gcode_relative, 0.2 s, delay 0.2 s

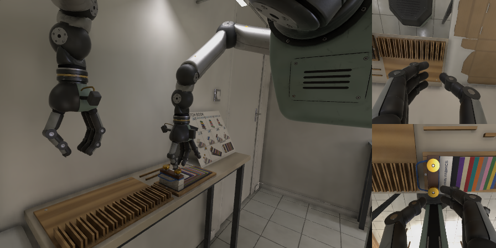R 448 6 929, 0 0 -100, 9 -100 0, 28, tips 0 -25 144, 23 21 146, 0 21 146, -23 98 133. L 485 334 1040, -1 0 -100, -1 100 0, 21, tips 0 20 144, 23 -19 147, 0 -19 147, -23 -18 146. Base. Camera 28 496 1166, 63 -77 -14, -77 -64 5

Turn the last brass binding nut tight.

T1 G91 G1 X1.1 Y-2.0 Z0.3 A0.0 B-0.2 C19.5 S31.1
T1 M100 (ring) 0.0 1.3 -2.1
T2 G91 G1 X0.0 Y0.0 Z0.0 A0.0 B0.0 C0.0 S21.6
